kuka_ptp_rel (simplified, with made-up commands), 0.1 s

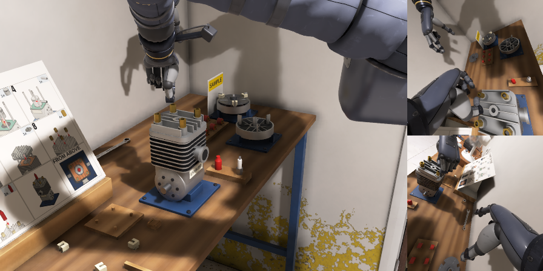R joints 107 57 -112 75 130 -61 -54, 601 -326 1092, 0 0 -100, 48 88 0, 96, tips 15 -12 123, 24 104 125, 7 106 125, -10 40 66, -21 39 59. L joints 109 16 -122 98 110 -26 -4, 495 -65 1026, 0 0 -100, -28 96 0, 12, tips 18 -28 107, 17 -67 108, 6 -43 74, -10 -40 66, -22 -39 60. Torso joints 754. Base. Camera 176 841 1380, 24 -88 -42, -97 -25 -1

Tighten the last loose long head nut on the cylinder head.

L: GRIP(12.4)
